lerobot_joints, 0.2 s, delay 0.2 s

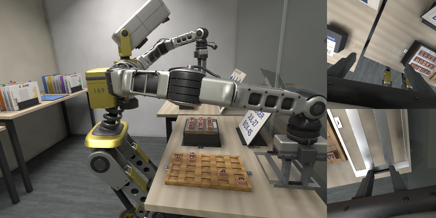R joints 93 51 -108 53 -79 78 -77, 534 -462 836, 0 -1 -100, 97 -23 0, 35. L joints 127 51 -107 91 113 -101 39, 447 276 1067, 0 0 -100, 0 -100 0, 110. Torso joints 343. Base. Camera 185 -891 1183, 1 96 -28, 100 -3 -5
{"right_j1.pos": 92.6, "right_j2.pos": 51.2, "right_j3.pos": -108.0, "right_j4.pos": 52.9, "right_j5.pos": -79.2, "right_j6.pos": 78.4, "right_j7.pos": -76.6, "right_grip.pos": 32, "left_j1.pos": 126.6, "left_j2.pos": 50.5, "left_j3.pos": -107.5, "left_j4.pos": 91.2, "left_j5.pos": 113.0, "left_j6.pos": -100.9, "left_j7.pos": 39.3, "left_grip.pos": 100, "t1.pos": 343.1, "forward.pos": 0.0, "left.pos": 0.0, "turn_left.pos": 0.0}

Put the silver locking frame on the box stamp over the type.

{"right_j1.pos": 97.0, "right_j2.pos": 53.0, "right_j3.pos": -107.4, "right_j4.pos": 57.2, "right_j5.pos": -80.0, "right_j6.pos": 82.5, "right_j7.pos": -74.1, "right_grip.pos": 23, "left_j1.pos": 126.6, "left_j2.pos": 50.6, "left_j3.pos": -107.5, "left_j4.pos": 91.2, "left_j5.pos": 113.0, "left_j6.pos": -100.9, "left_j7.pos": 39.3, "left_grip.pos": 100, "t1.pos": 343.1, "forward.pos": -0.1, "left.pos": 0.0, "turn_left.pos": 0.0}
